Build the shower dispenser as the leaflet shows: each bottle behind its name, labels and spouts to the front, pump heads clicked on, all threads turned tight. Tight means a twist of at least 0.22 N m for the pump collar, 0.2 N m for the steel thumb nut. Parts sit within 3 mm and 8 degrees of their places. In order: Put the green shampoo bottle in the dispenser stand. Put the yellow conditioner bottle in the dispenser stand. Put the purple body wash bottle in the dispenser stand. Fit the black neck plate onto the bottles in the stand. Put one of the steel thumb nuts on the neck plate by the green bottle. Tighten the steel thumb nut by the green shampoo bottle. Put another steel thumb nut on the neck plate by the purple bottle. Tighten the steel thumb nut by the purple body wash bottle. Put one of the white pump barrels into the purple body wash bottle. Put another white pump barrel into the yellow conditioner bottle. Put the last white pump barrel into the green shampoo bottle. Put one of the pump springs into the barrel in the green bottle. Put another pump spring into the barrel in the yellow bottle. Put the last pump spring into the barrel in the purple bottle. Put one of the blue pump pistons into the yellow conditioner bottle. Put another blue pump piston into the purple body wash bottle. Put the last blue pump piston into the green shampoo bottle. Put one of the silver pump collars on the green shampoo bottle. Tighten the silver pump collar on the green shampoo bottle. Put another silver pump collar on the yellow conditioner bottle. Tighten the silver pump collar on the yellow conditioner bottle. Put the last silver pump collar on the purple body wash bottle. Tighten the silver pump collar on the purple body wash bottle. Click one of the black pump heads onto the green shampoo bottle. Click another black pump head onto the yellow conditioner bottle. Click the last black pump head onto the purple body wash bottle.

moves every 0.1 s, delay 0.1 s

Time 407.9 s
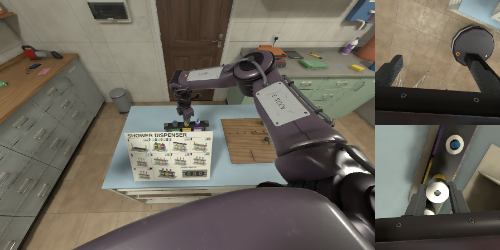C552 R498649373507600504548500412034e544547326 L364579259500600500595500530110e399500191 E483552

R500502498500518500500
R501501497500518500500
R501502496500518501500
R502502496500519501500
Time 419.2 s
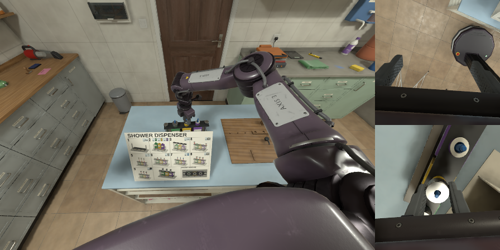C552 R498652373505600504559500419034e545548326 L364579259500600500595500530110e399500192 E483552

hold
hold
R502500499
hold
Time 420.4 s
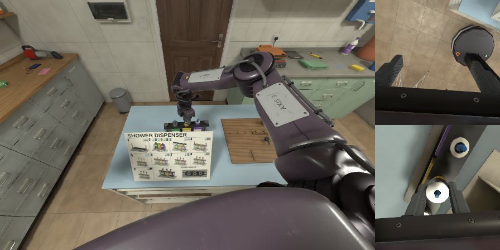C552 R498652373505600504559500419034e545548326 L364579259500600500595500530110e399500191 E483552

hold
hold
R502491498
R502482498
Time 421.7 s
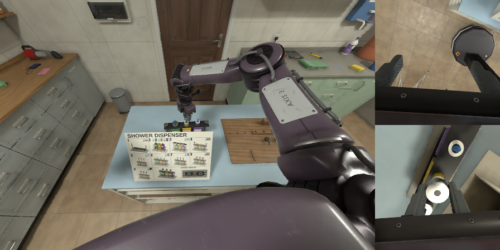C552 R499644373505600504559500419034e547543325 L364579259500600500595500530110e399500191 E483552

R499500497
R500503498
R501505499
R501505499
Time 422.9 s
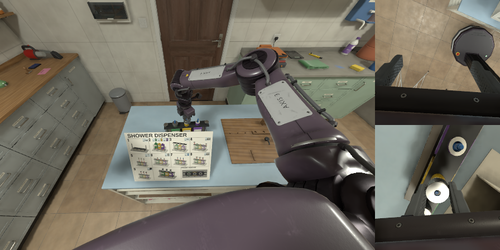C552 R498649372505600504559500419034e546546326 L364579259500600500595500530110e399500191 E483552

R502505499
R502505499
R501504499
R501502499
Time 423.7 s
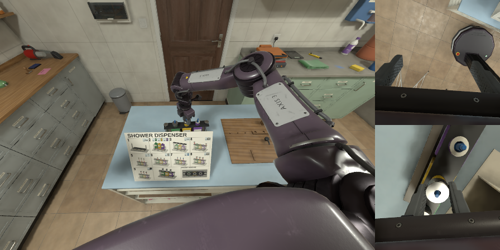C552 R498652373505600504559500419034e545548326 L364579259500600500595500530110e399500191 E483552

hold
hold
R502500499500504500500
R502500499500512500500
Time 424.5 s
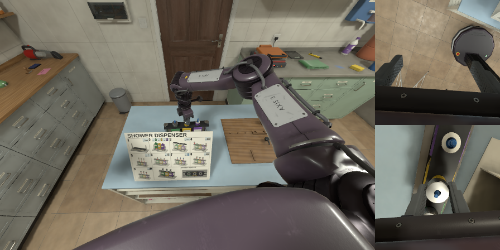C552 R498652373506600502536500407034e544550326 L364579259500600500595500530110e399500191 E483552

R502502498500518500500
R502502498500518500500
R502501497500518500500
R503501497500518500500
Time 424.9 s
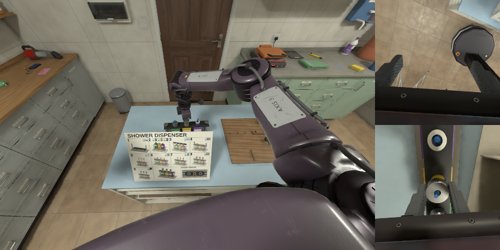C552 R498652372507600501509500400034e544552326 L364579259500600500595500530110e399500191 E483552

R503502498
R503502500500495500500
R503502500500485500500
R503502500500481500500
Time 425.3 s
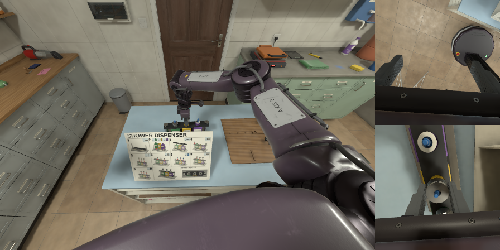C552 R498652372506600500501500400034e545552326 L364579259500600500595500530110e399500191 E483552

R502501500500481500500
R502501500500481500500
R501502500500481500500
R501502499500481500500
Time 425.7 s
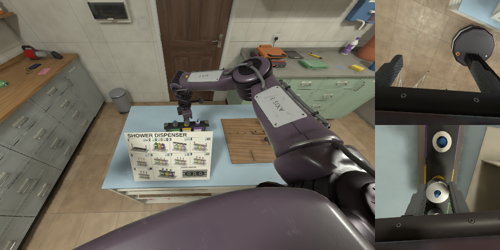C552 R498652373506600502532500405034e545550326 L364579259500600500595500530110e399500191 E483552

R501501498500481500500
R502501498500482500500
R502501498500486500500
R502500499500493500500
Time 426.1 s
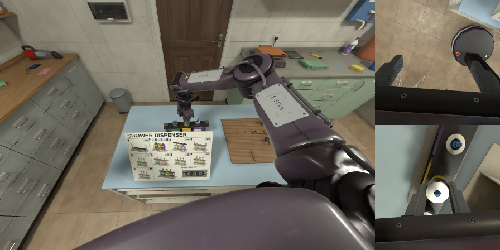C552 R498652373505600503554500416034e545548326 L364579259500600500595500530110e399500191 E483552

hold
hold
hold
R501501499
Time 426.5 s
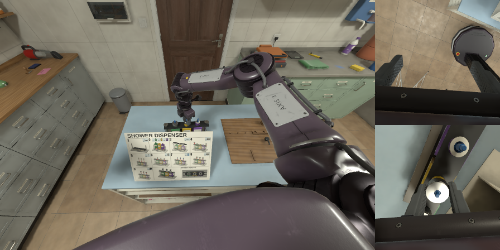C552 R498652372505600504559500419034e545548326 L364579259500600500595500530110e399500191 E483552

R501502499
R502503499
R502503499
R501503499
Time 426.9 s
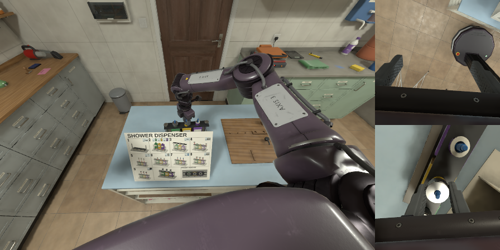C552 R498653373505600504559500419034e545549326 L364579259500600500595500530110e399500191 E483552

R501499499
R502499499
hold
hold
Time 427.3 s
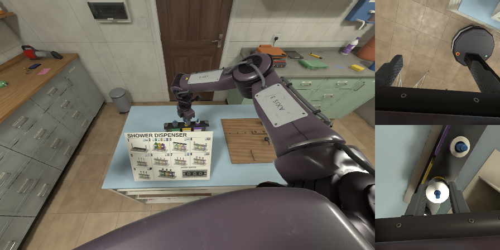C552 R498653373505600504559500419034e545549326 L364579259500600500595500530110e399500191 E483552

hold
hold
R501500499500504500500
R501501499500511500500
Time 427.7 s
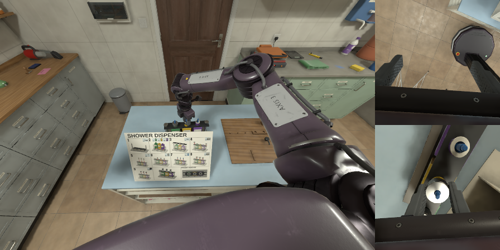C552 R498653373505600504558500419034e545549326 L364579259500600500595500530110e399500191 E483552

R500502499500516500500
R500502499501518501500
R500500499501518501500
R501499498500518500500
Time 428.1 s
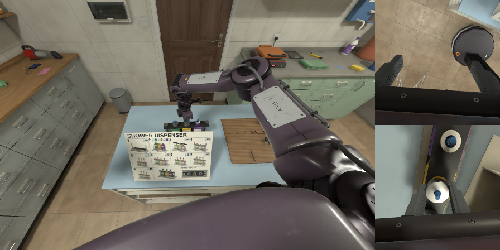C552 R498654372506600503537501407034e544551326 L364579259500600500595500530110e399500191 E483552

R501500497500518500500
R502501497500518500500
R502501498500518500500
R503501498500518500500
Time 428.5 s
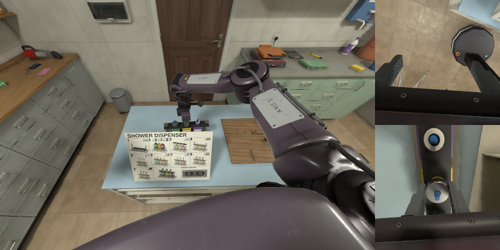C552 R498654372506600501509500400034e544553326 L364579259500600500595500530110e399500191 E483552

R503502498
R503501499500495501500
R503501500500485500500
R503501501500481500500
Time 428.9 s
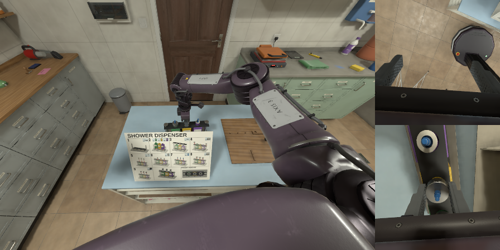C552 R498655372506600500504500400034e545554326 L364579259500600500595500530110e399500191 E483552

R502501501500481500500
R501501501501481500500
R500502501501480500500
R500502500500480500500
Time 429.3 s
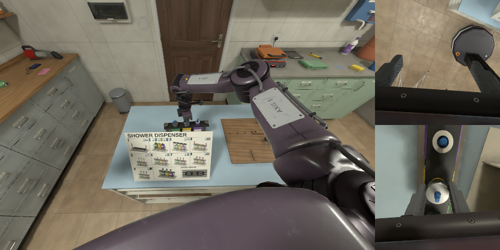C552 R498655373506600502531500405035e544553326 L364579259500600500595500530110e399500191 E483552

R500501500500480500500
R501501499500480500500
R502501499501484500500
hold
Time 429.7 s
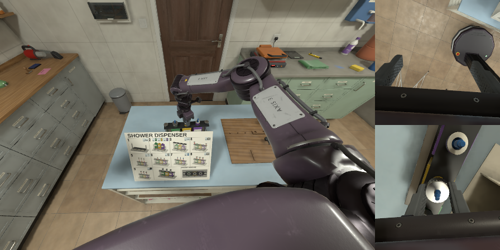C552 R498655373506600503555500416034e544551326 L364579259500600500595500530110e399500192 E483552

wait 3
R502500499500499500513
R502500500
hold
hold
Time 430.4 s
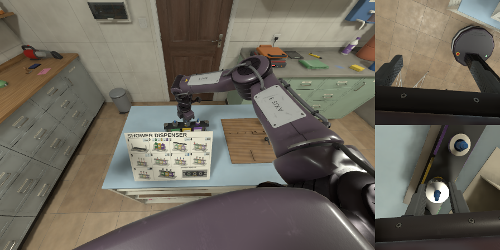C552 R498655372505600504557500418034e544550326 L364579259500600500595500530110e399500191 E483552

hold
hold
hold
R502499499500499501500
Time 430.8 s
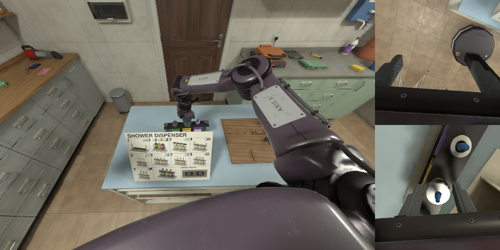C552 R498655372505600504558500418047e544550326 L364579259500600500595500530110e399500191 E483552

R502498499499500502500
R501498499497500504500
R501499499497500504500
R502499499498500503460
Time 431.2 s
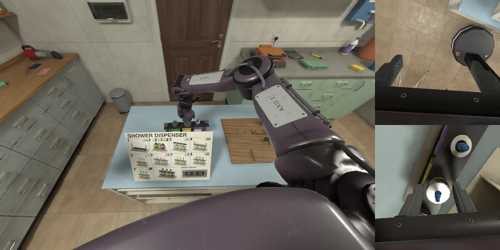C552 R498655373502600502558500419047e546550326 L364579259500600500595500530110e399500191 E483552

R502499499499501501460
R501499498499501500460
hold
R501500499500500500462
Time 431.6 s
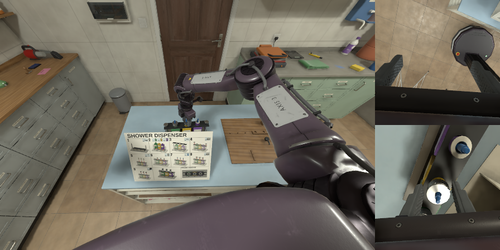C552 R498655372500600500557500418037e546550326 L364579259500600500595500530110e399500191 E483552

hold
hold
hold
hold
R501500499500523500500
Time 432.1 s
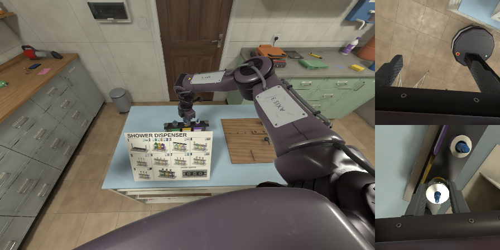C552 R498655373500600499557499418034e546550326 L364579259500600500595500530110e399500191 E483552

R501500499500546500500
R501500499501553501500
R501500499501553500500
R501500499500554500500
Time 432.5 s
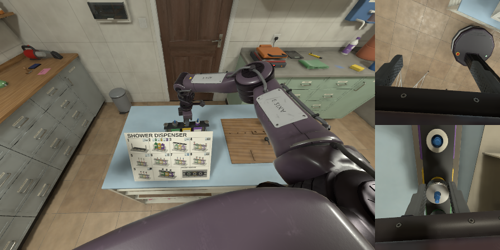C552 R498655372500600500506500400034e548554326 L364579259500600500595500530110e399500191 E483552

R501500500500554500500
R501500500501553500500
R501500500501554500500
R502500500501554500500e498503500
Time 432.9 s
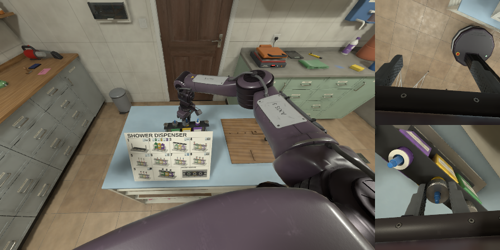C552 R498655372500600499424500435034e550561326 L364579259500600500595500530110e399500191 E483552

R502500500501553500500
R502500501501553500500e497501500
R502500501500554500500e496499499
R502500501501554500500e497499500
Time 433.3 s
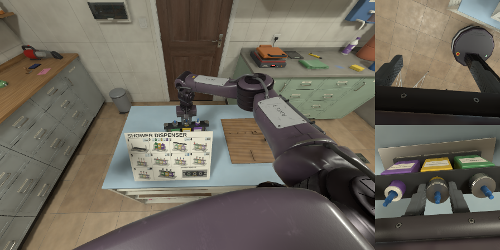C552 R498655372500600499400500501034e550561326 L364579259500600500595500530110e399500191 E483552

R502500501501551500500
R503500500500539500500e499502499
R503500500500525500500
R502500500500519500500e495497500
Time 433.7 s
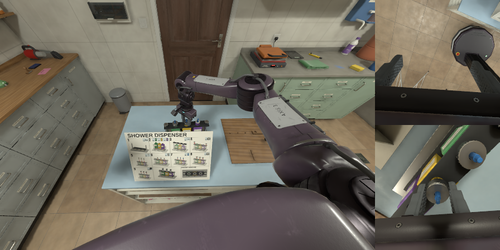C552 R498655372500600499426500567034e550561326 L364579259500600500595500530110e399500191 E483552

R502500500500518500500
R503500500501517500500
R503500500501520500500
R503500500500533500500e495500501
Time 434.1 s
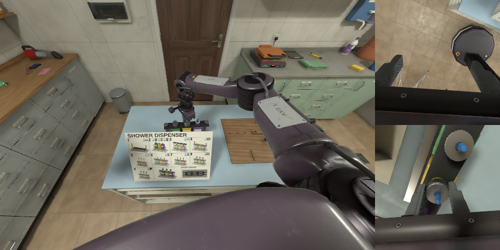C552 R498655372500600500448500585034e550561326 L364579259500600500595500530110e399500191 E483552

R502500500500546500500e495498500
R502500500500552500500
R502500500500554500500e496501500
R502500499500554500500
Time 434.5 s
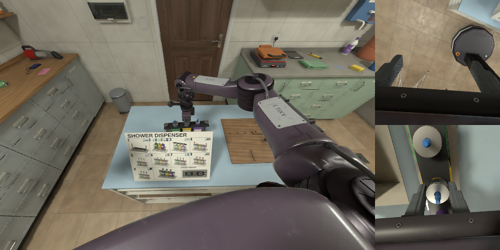C552 R498655373500600499509501600034e550562326 L364579259500600500595500530110e399501191 E483552

R502500499500553500500e497500500
R502500499500553500500e495498501
R502500499500553500500e495500501
R502500499500553499500e495501499
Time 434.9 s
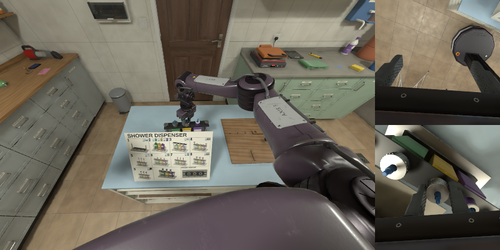C552 R498655373500600500585501553034e550561326 L364579259500600500595500530110e399500191 E483552

R502500499500551500510
R502500499500539500509
R502500499500525500500
R502500499500519500500
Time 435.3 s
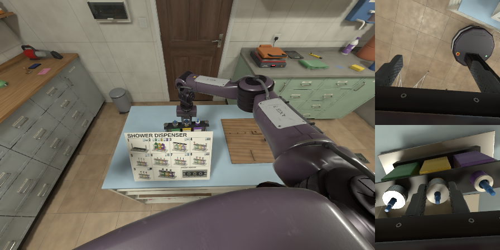C552 R498655373500600499599500489042e551563326 L364579259500600500595500530110e399500191 E483552

R501499499500518500500
R500499499500517500500
R501499498500516500500e496500500
R502499498501510500500
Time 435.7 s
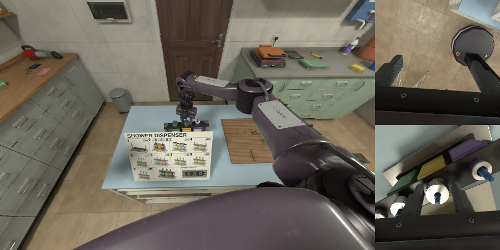C552 R498656373500600499594500466043e550565326 L364579259500600500595500530110e399500191 E483552

hold
hold
hold
R501500499500477500500
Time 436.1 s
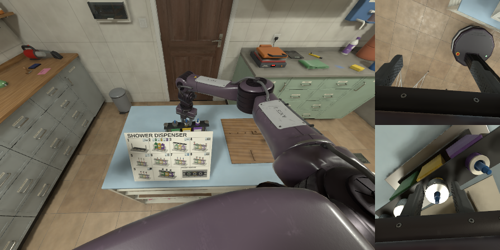C552 R498655372500600500590500457043e551564326 L364579259500600500595500530110e399500191 E483552

R501499499500454500500
R501499499500446500500
R502499499500445500500e492489502
R501499499500445500500
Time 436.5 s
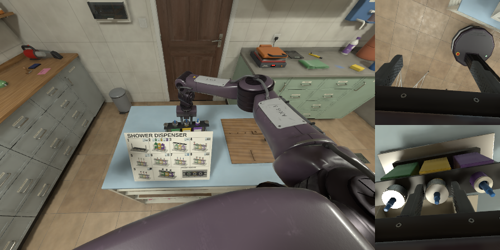C552 R498656372500600500598500522043e550560326 L364579259500600500595500530110e399500191 E483552

R501499499500446500500
R502500498500446500500
R502499499500446501500e493486501
R501499499500446501500
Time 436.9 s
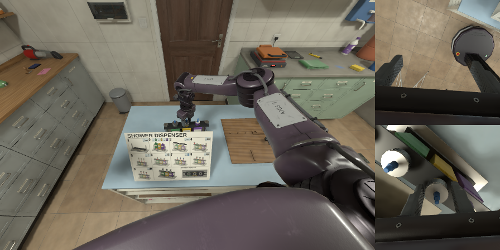C552 R498656372500600500558500582043e549557326 L364579259500600500595500530110e399500191 E483552

R501498499500446500500
R502499498500445500500
R502499499500445500500e494497500
R501500499500446500500e495502501
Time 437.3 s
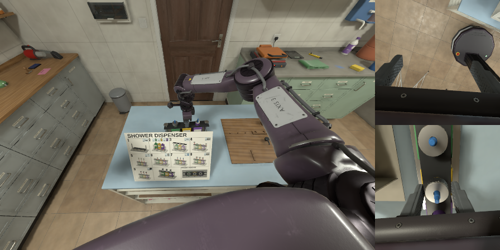C552 R498656372500600499478500597043e547551326 L364579259500600500595500530110e399500191 E483552

R502500499501446500500e498503500
R502499499501445501500e499501499
R502500499500445501500e498502500
R501500499500446500500e496504501
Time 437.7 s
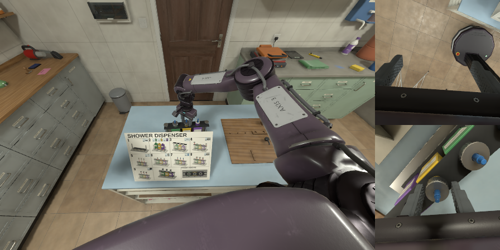C552 R498656372500600500408500539043e547551326 L364580259500600500595500530110e398501191 E483552

R501499498500446500500
R501499499500446500500e495501500
R501499499500445500500e497505501
R502499499500445500500e498504501
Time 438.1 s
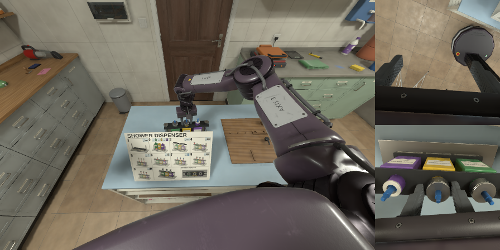C552 R498656372500600500405500468043e546551326 L364579259500600500595500530110e399500191 E483552

R502499499500446501500
R502499499500446501500e498499501
R501499499501446500500e497502500
R502500499500445500500e497505501
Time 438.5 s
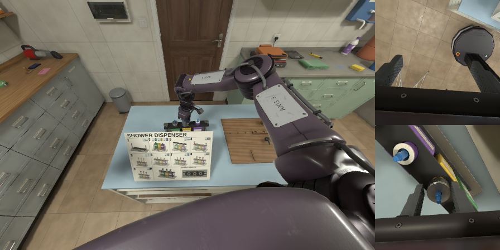C552 R498655372500600500461500408043e546550326 L364579259500600500595500530110e399500191 E483552

R501500499500445500460
R502500499500446500460e493496499
R501499499500450501460
R502499499500469501500
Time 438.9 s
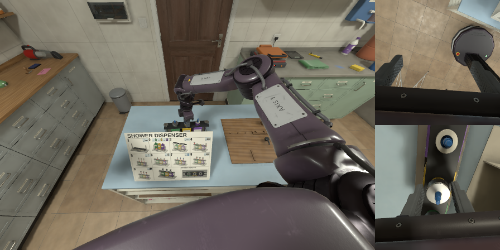C552 R498656372500600500550500414038e545548326 L364579259500600500595500530110e399501191 E483552

R502499499500489500490
R502499499500498500490
R502499499500500500490
hold
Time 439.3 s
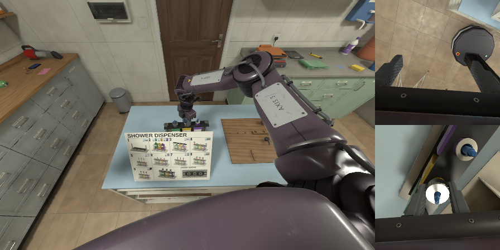C552 R498656372499600500566500425034e545548326 L364579259500600500595500530110e399500191 E483552

hold
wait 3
R501499499500523499500
R501499499500546499500
R502499499500554500500
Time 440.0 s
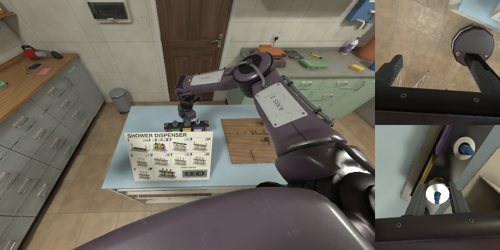C552 R498656372500600500545500411034e546550326 L364579259500600500595500530110e399500191 E483552

R502499499500554500500
R502499499500554500500
R501499499500554500500
R501499499500554500500
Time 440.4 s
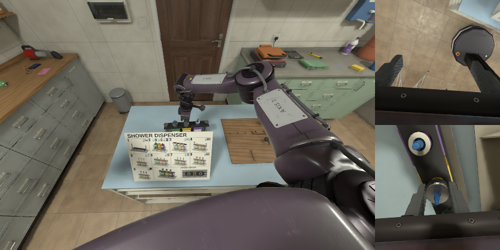C552 R498656372500600500475500403034e548555326 L364579259500600500595500530110e399500191 E483552

R501499500500553500500
R501499500500553500500
R502499500501554500500
R502499500501554500500e498505500
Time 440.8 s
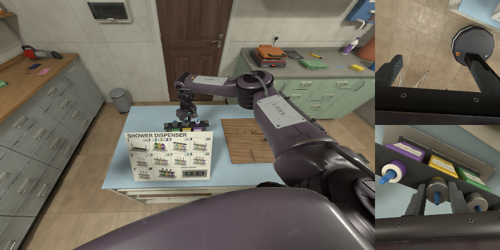C552 R498656372500600499412500453034e549560326 L364579259500600500595500530110e399500191 E483552

R502499500500554500500
R502499500500554500500e497501499
R502499500501554500500e496498501
R502499500501554500500e496499501
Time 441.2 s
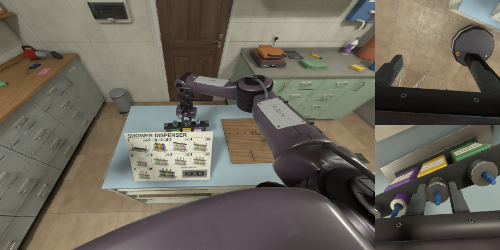C552 R498656372500600499406500533034e550562326 L364579259500600500595500530110e399501191 E483552

R502499500500554500500e496500500
R502499500500554500500e497500499
R502499500501553500500e496501501
R502499500501554500500e497500500
